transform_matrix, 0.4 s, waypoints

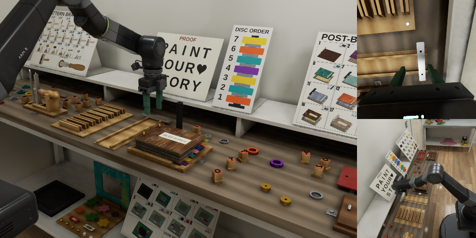R 705 -112 57, 0 0 -100, 100 -9 0, 60. Base. Camera -243 -716 462, 82 43 -37, 47 -88 2
matrix: 0.090 0.996 0.002 0.705 0.996 -0.090 -0.004 -0.112 -0.004 0.003 -1.000 0.057; gripper: 0.060
base: 0.000 0.000 0.000

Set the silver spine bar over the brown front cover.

matrix: 0.091 0.996 0.002 0.705 0.996 -0.091 -0.004 -0.113 -0.004 0.002 -1.000 0.023
